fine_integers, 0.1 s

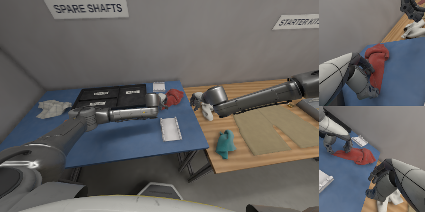R 622 -183 93, 0 0 -100, 98 21 0, 26, tips 15 30 134, 25 72 135, 7 72 135, -12 72 132. L 683 25 22, 16 -5 -99, -94 30 -17, 48, tips 13 -17 134, 25 -81 136, 7 -82 135, -11 -82 131. Base. Head 5 48. Camera 135 6 628, 66 6 -75, 9 -100 0
62228,-18272,9265,-19793,-24387,-56,2640,1510,2955,13413,2454,7210,13491,662,7221,13518,-1157,7198,13158,68349,2477,2159,-17869,24532,-2073,4838,1306,-1687,13388,2451,-8138,13550,657,-8152,13538,-1137,-8201,13125,0,0,0,873,8382

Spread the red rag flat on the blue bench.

62254,-18241,9240,-19789,-24384,-54,2624,1542,2908,13423,2460,7239,13483,655,7220,13531,-1155,7204,13155,68407,2521,2039,-17827,24523,-2107,3493,1407,-2890,13236,2451,-7473,13450,657,-7846,13438,-1137,-7606,13125,3,3,2,870,8381
